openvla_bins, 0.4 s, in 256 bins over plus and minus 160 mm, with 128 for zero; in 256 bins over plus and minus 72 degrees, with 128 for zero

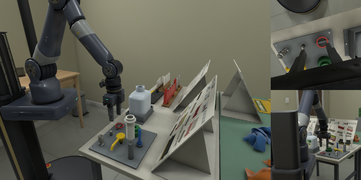R -95 120 711, 0 93 36, 42 -32 85, 53. Camera 450, 0 -93 -35

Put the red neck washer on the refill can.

136 146 146 128 131 129 124
